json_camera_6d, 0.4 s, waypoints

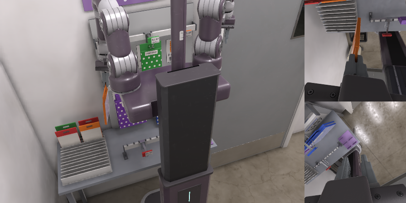R 365 -318 1302, 7 79 61, 98 7 -20, 26. L -238 -89 1289, -3 95 31, 100 2 3, 4. Base. Camera 1184, -6 -79 -61
{"right": {"position": [0.365, -0.318, 1.302], "rotation": [0.206, -0.611, 0.765, 0.976, 0.075, -0.203], "gripper": 0.026}, "left": {"position": [-0.238, -0.089, 1.289], "rotation": [-0.025, -0.315, 0.949, 0.999, 0.024, 0.034], "gripper": 0.004}, "base": [0.000, 0.000, 0.000]}

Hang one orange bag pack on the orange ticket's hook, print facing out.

{"right": {"position": [0.365, -0.318, 1.302], "rotation": [0.205, -0.611, 0.764, 0.976, 0.075, -0.203], "gripper": 0.026}, "left": {"position": [-0.161, -0.155, 1.260], "rotation": [-0.406, -0.256, 0.877, 0.904, -0.255, 0.344], "gripper": 0.000}, "base": [0.000, 0.000, 0.000]}
